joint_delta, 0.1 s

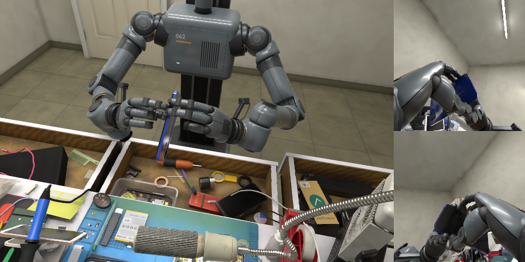R joints 39 32 -30 89 -14 25 121, 626 10 376, 0 100 1, 69 0 72, 43, tips 17 6 119, 27 87 120, 6 44 75, -13 40 67. L joints 36 38 -12 101 139 -27 -20, 618 32 385, -2 -100 4, -69 -2 -72, 71, tips 17 -5 124, 28 -92 125, 6 -93 125, -14 -43 56. Torso joints 442. Camera 1085 138 767, -73 -9 -68, -17 98 6

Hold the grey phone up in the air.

R501500499500500499500501t500500500i501500500m500500500r500500501 L500500501500500499499485t501471497i499514500m500515499r500500500
